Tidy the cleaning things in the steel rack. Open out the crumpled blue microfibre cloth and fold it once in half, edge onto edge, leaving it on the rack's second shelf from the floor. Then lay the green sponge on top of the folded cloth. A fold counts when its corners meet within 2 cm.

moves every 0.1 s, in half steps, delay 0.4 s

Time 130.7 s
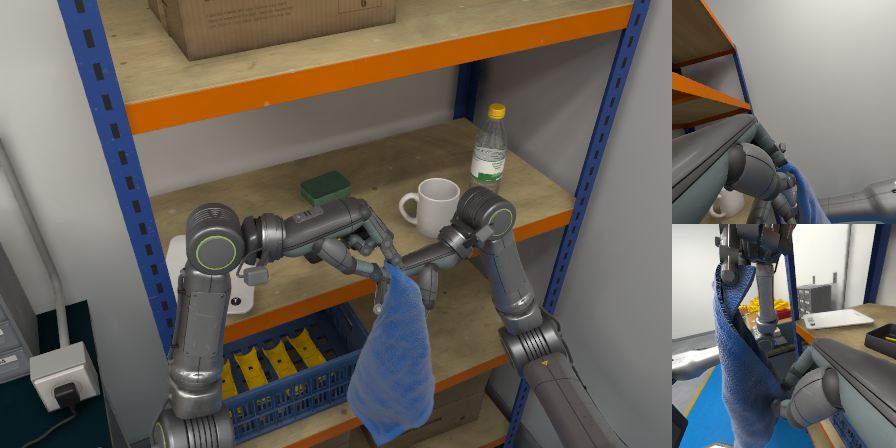C538 R521679408484573433402492516000t518544648i520564650m507551588r488548579l474546571e590719435 L515635399571570495435563457000t518455649i520438650m507447575r488449566l474450560e442693369

Rt500509497i501490497m500500497r500501497l501500497
Rt501513495i502485495m500500496r500500496
Rt501513496
Rm500500496r500500497l501501497
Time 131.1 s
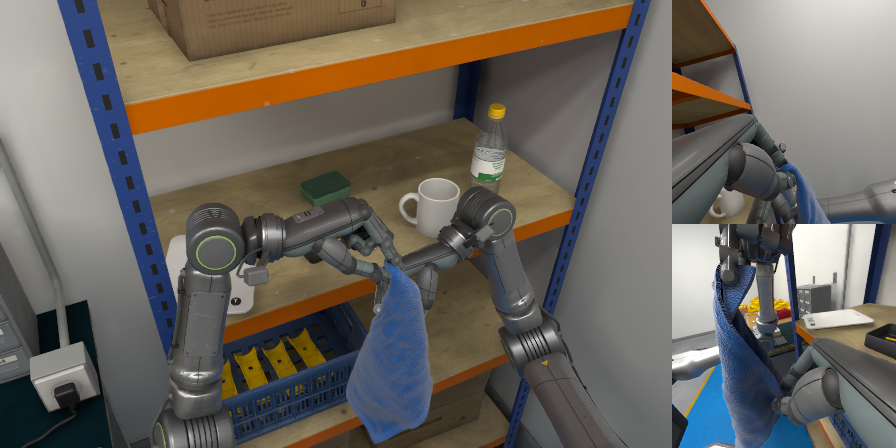C538 R521679408484573433402492516000t518545649i520564650m507551588r488548579l474546571e590719435 L515635399571570495435563457000t518455649i520438650m507447575r488449566l474450560e442693369

Rm500500496r500500497l501501497
Rm500500496r500500497
Rm500500496r500501497l500500497
Rm500500496r500501497
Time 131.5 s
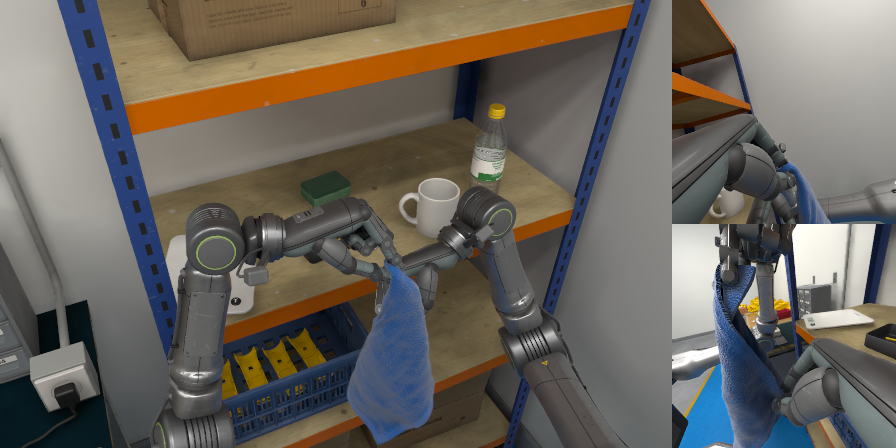C538 R521679408484573433402492516000t518544649i520562650m507551584r488548575l475547568e590719435 L515635399571570495435563457000t518455649i520438650m507447575r488449566l474450560e442693369

Rr500501497l500500497
Rm500501497r499501497l500501498
Rl500501498
Rm500501498r499501498
